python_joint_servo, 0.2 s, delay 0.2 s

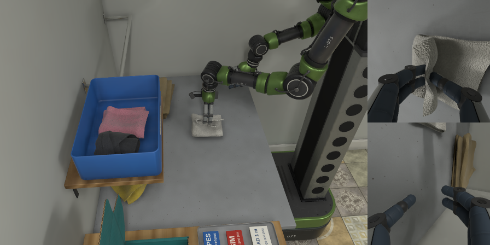R joints -8 -37 113 -2 -67 8, 336 -203 86, 77 0 -64, 64 0 77, 43, tips 0 -30 146, 12 30 147, -12 30 147. L joints -32 8 77 11 -73 117, 461 26 55, 8 41 -91, 1 -91 -42, 2, tips 0 9 142, 12 -10 145, -12 -11 145. Torso joints 722. Base. Camera 574 1041 1001, -1 -73 -68, -100 4 -3
right.servo_j([-0.137, -0.639, 1.976, -0.028, -1.164, 0.141])
right.gripper.move(0.043)
right.move_thumb(0.000, -0.030, 0.146)
right.move_index(0.012, 0.030, 0.147)
right.move_middle(-0.012, 0.030, 0.147)
left.servo_j([-0.552, 0.131, 1.344, 0.201, -1.275, 2.046])
left.gripper.move(0.002)
left.move_thumb(0.000, 0.009, 0.142)
left.move_index(0.012, -0.010, 0.145)
left.move_middle(-0.012, -0.011, 0.145)
torso.move(0.722)
base.move(0.000, 0.000, 0.000)

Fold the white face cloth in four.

right.servo_j([-0.136, -0.639, 1.976, -0.027, -1.164, 0.140])
left.servo_j([-0.567, 0.145, 1.321, 0.180, -1.276, 2.063])
left.gripper.move(0.000)
left.move_thumb(0.000, -0.007, 0.133)
left.move_index(0.012, 0.004, 0.138)
left.move_middle(-0.012, 0.003, 0.139)
